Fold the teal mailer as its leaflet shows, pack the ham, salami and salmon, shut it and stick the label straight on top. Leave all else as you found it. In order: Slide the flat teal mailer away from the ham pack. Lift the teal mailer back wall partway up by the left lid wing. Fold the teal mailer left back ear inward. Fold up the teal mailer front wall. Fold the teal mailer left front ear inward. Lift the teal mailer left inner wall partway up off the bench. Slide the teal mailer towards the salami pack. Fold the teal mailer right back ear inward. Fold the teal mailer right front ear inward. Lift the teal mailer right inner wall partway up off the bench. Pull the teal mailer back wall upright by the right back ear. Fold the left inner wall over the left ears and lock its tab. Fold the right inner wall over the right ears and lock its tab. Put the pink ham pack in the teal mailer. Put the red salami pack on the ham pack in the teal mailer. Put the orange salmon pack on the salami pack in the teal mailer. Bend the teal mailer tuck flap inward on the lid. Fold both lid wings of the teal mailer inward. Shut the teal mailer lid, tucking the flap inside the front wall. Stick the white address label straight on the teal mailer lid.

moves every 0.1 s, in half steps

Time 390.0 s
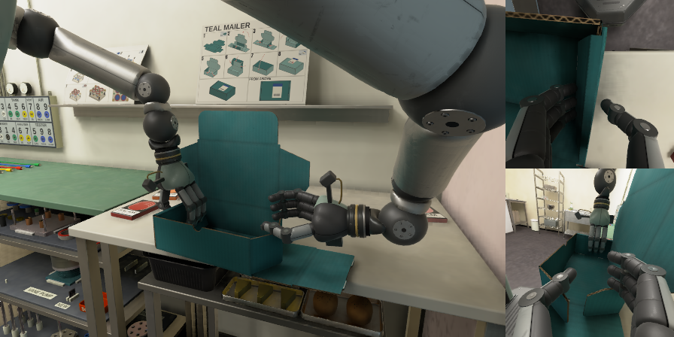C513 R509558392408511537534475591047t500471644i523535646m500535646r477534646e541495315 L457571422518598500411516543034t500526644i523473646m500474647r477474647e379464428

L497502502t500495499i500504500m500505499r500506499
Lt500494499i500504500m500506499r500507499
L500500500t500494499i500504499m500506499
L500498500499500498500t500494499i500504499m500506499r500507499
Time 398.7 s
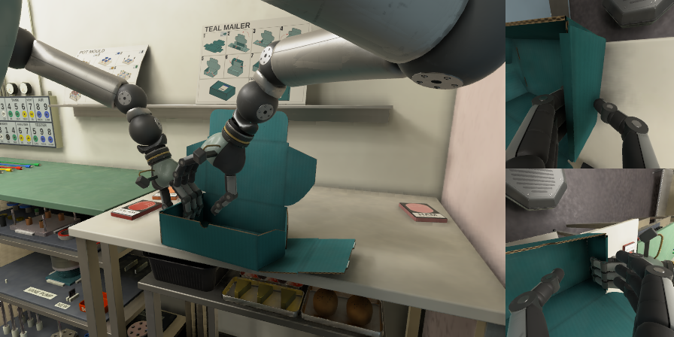C513 R474547405448582525426443535083t500449645i523550647m500549647r477548647e545484322 L458570425539591486419541542011t500515644i523487645m500487646r477487646e362468431

R601472470493500500500i500508499m500509499 L505482497509502534500t500508500i500493500m500492500r500493500
R602486464492500498500e516462457 L505476497508500533500t500511500i500489501m500489500r500490501
R598496462492500498500 L499446494504500519500t500512500i500487501m500488500r500488500
R594498462492500498500i500501500 L496416489500500504500t500512500i500487501m500488500r500487500e502446499
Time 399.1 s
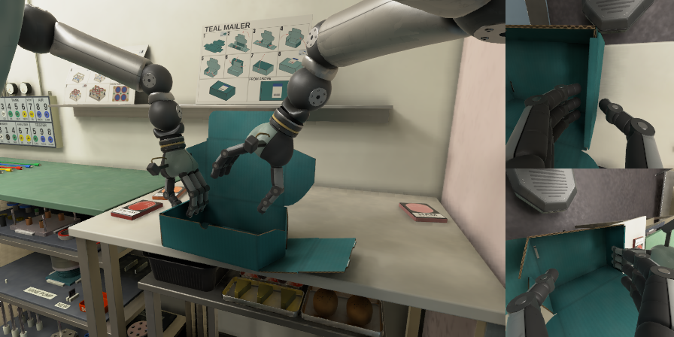C513 R497544398449583520426445538099t500441645i523557646m500558647r477557647e549476311 L459563424520598490413522544031t500525645i523477646m500477646r477477646e376459429

R591500462492500498500 L505410481499500498500t500512500i500487500m500488500r500487500e499446498
R593500461492500498500 L525420471498500497500t500512500i500487500m500488500r500488500e516458492
R596504458492500498500 L556448464498500497500t500512500i500488500m500488500r500488500e541478487
R599510455492500498500e504480491 L579478457498500497500t500513500i500488500m500488500r500488500e567500479
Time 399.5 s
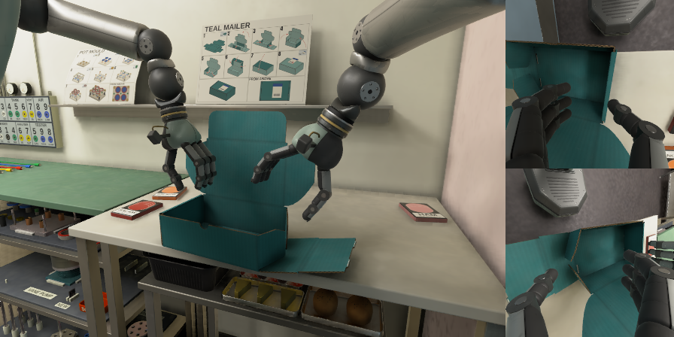C513 R518544389449585516425448542100t500441645i523558647m500558647r477558647e550472305 L465546419522597490413524544058t500538645i523461646m500463647r477463646e379450427

R593518453492500498500e504476495 L587494455498500497500t500513500i500488500m500488500r500488500e576510475
R588524449491500496500e502478499 L587498455497500495500t500513500i500488500m500488500r500488500e578512470
R575532443491500496500e503482501 L583502455t500513500i500488500m500488500r500488500
R569538440493500497500e501486497 L579506457498500497500t500513500i500489500m500488500r500489500
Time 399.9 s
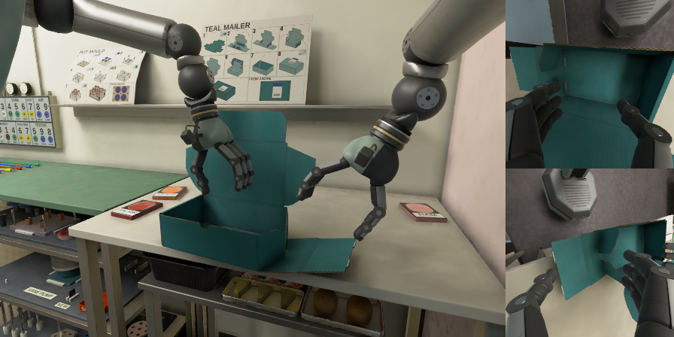C513 R536549379450586511425451544100t500441645i523558647m500558647r477558647e550467303 L482546410524596488414527543084t500551645i523449647m500450647r477450647e395452421

R568542438493500497500e499494503 L579520457499500494500t500512500i500489500m500489500r500489500
R570544437491500496500e497496514 L579534457499500494500t500512500i500489500m500489500r500489500
R570544437487500489500e500496519 L576548459t500510500i500489500m500489500r500490500
R566536442487500482500e499492510 L567550467500500496500t500513500i500490500m500489500r500493501
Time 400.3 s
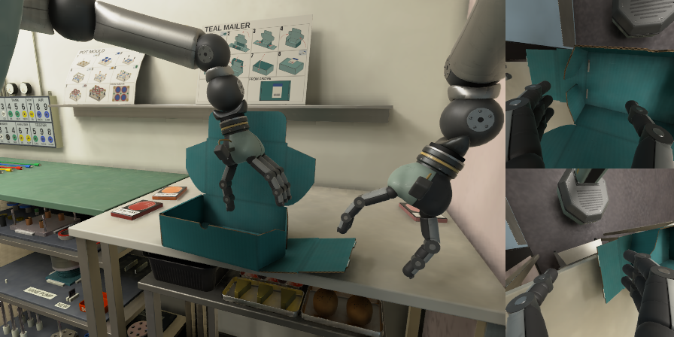C513 R553560364453588504423457548100t500441645i523558647m500558647r477558647e550465304 L502553400526596486415530543116t500567645i523432647m500433647r477434647e411459410

R538518463492500486500 L539532479t500509500r500493500
R508502486 Lr500495500
hold
hold
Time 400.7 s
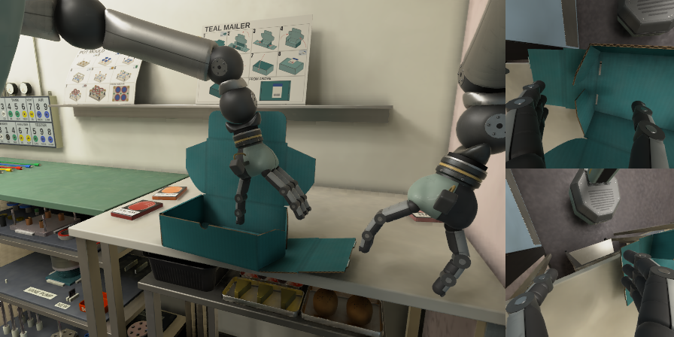C513 R559563359458591501421463549100t500441645i523558647m500558647r477558647e550464303 L508558397528595486415531543126t500575645i523426647m500426647r477426647e415462405

R497498499
hold
L500498496
R498498497 L497496495
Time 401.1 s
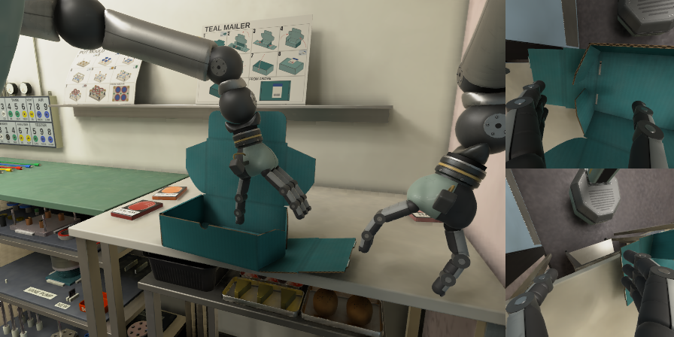C513 R559563359458591501421463549100t500441645i523558647m500558647r477558647e550464303 L508558397528595486415531543126t500576645i523426647m500426647r477426647e416463405

hold
hold
hold
hold
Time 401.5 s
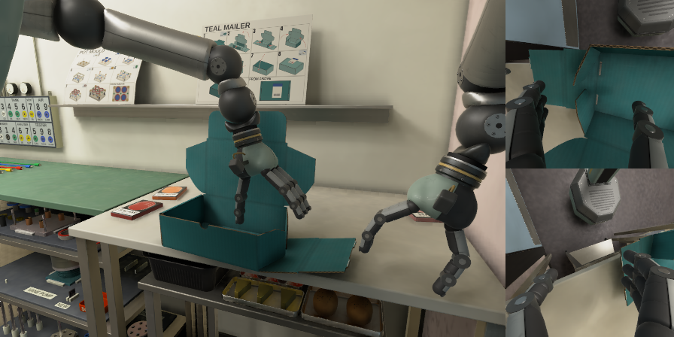C513 R559563359458591501421463549100t500441645i523558647m500558647r477558647e550464303 L508557397528595486415531543126t500576645i523426647m500426647r477426647e415462405

R495514499501500502500 L477522509
R495530499502500503500 L462544518
R494536501500500504500 L470546516
R492534502500500504500 L489538504
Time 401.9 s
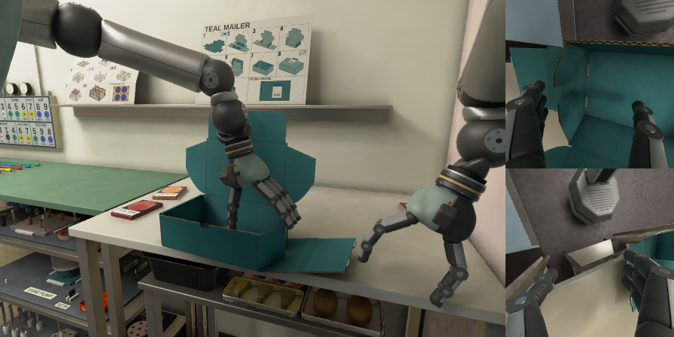C513 R558568359456590501422461549100t500441645i523558647m500558647r477558647e550467306 L503565400528595486415531543126t500576645i523426647m500426647r477426647e412467408

R493534500503500505500 L496530498
R493534497 L498520497
R495534499502500503500 L496518498500500500500
R494532501502500503500 L495518499
